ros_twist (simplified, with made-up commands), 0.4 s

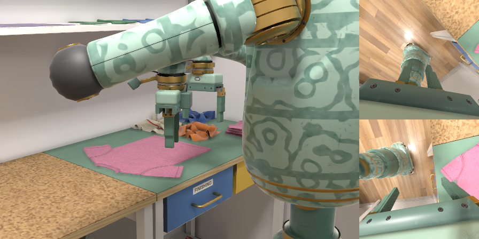R 367 -126 1023, -6 8 -100, 100 -8 -6, 110. L 298 124 1026, 0 0 -100, 37 -93 0, 35. Base. Camera -251 906 1312, 54 -80 -24, -83 -56 0

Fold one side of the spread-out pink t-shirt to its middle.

right_twist: {linear: {x: 0.029, y: -0.030, z: 0.006}, angular: {x: -0.15, y: -0.13, z: 0.17}}
right_gripper: {position: 0.110}
left_twist: {linear: {x: 0.000, y: 0.000, z: 0.000}, angular: {x: 0.00, y: 0.00, z: 0.00}}
left_gripper: {position: 0.035}
cmd_vel: {linear: {x: 0.000, y: 0.000}, angular: {z: 0.000}}
